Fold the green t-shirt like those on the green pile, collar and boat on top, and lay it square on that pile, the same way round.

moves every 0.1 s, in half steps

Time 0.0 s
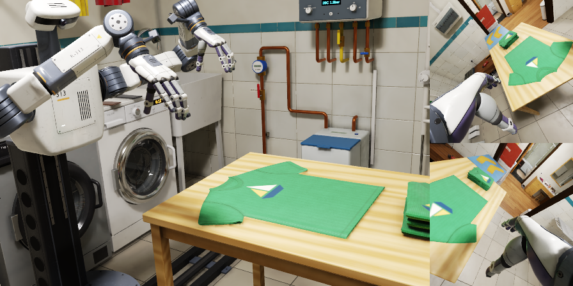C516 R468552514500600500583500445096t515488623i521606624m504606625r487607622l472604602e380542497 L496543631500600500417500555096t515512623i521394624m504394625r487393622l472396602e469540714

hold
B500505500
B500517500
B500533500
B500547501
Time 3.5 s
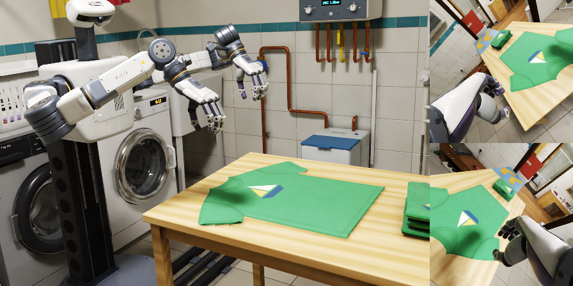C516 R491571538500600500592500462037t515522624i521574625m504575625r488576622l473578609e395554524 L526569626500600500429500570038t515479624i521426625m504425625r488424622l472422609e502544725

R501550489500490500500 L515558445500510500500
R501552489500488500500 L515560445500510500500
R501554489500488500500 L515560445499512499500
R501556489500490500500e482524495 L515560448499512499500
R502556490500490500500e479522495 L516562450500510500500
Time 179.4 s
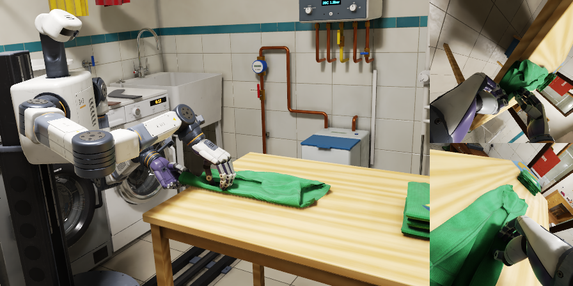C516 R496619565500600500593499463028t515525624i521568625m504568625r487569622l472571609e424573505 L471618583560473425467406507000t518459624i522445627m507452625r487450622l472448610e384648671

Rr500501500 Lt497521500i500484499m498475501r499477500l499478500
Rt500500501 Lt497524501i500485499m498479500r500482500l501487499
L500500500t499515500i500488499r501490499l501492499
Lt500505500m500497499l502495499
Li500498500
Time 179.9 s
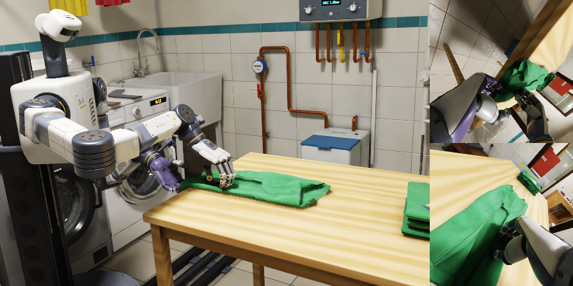C516 R496619565501600500593499463028t515525625i521568626m504568625r487569622l472571609e424573505 L471618583560473425467406507039t515480624i521427625m504426625r488427622l472426609e384648671

L500500500t500499500
Lt500499500
Ri500500499
Rt500500499
Ri500501500m499501500 L501500501
Rr500500499
L500498503
L500498503
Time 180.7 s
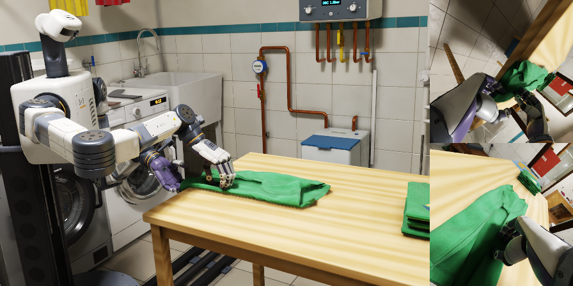C516 R496619565500600500593500463028t515525624i521568625m503569625r487569621l472571609e424573505 L471617584560473425467406507038t515480624i521427625m504426625r488426622l473424609e384648671

hold
Rm501500500r500500501 L501500501
Rt501500500
L500498503
Rr500499500l500499500
Rt500504500i500498500m500499500r500495500l500495500 L500500503
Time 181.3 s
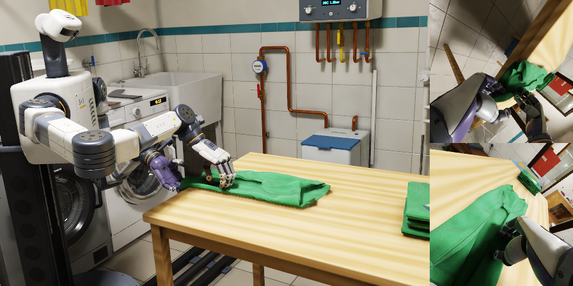C516 R496619565500600500593500463028t515525624i521569625m504569625r487569622l472571609e424573505 L471617584560473425467406507038t515480624i521427625m504426625r488426622l473424609e384648672

Rt501508498i500496499m500498499
Rt501510498i500495499m500497499r500496500l500496500 L501500501
Rt500505499i500497500m500498500l500498500
R500502500t499500500i500499500r500498500
Rt499498501r500498500l500498500
Rt500497501r500498500
Ri500501500
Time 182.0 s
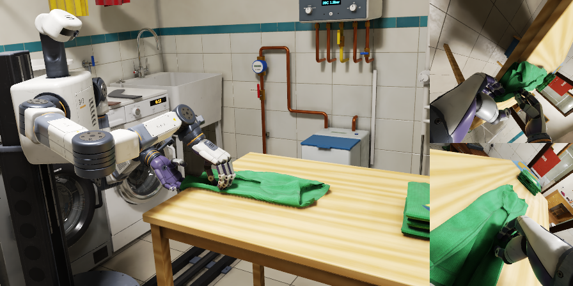C516 R496620565500600500593500463019t516532623i521565625m504566625r487562622l472564609e424573505 L471617585560473425467406507038t515480624i521427625m504426625r488426622l473424609e384648672

Rl500499500
Rt500498501r500499500
hold
Rt500498501 L498500504
Ri500500501 L497500511
Rr500499500l501499500 L495500518
L493500522
Rm500499501r500498500 L489500524e481504515
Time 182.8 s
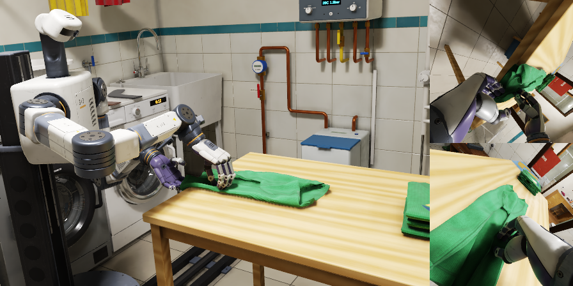C516 R496619565500600500593500463020t515531624i521565625m504566625r487561622l473562609e424573505 L470617588561473425467406507038t515480624i521427625m504426625r488426622l473424609e383648674

Rl500499500 L486500523e473504509
Rm500499500 L482498522e466502504
Rt500499500i500499500m500499500l500499500 L481500523e466500507
L479500522e471500513
Rr500499500 L478500520e478500517
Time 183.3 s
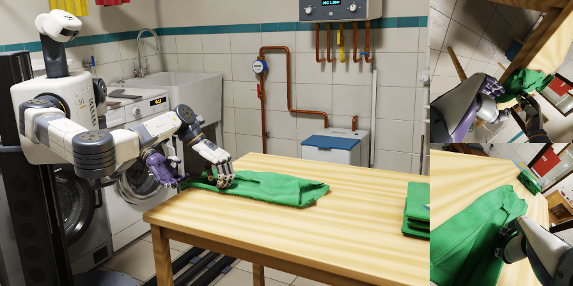C516 R496619565500600500593500463019t516531624i521564625m504564625r487560622l473561609e424573505 L466617593560473425467406507038t515480624i521427625m504426625r488426622l473424609e376648677

L478500517
L479498516
L482498513
L485498511
L490500507
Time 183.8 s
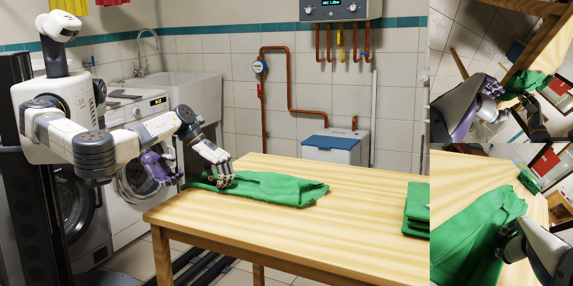C516 R496619565500600500593499463019t515531624i521564625m504564625r487559622l473561609e424573505 L461616598560473425467406507038t515480624i521427625m504426625r488426622l473424609e371648680

hold
L499500501
hold
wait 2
L500498503504500496500
L501496507509498492500
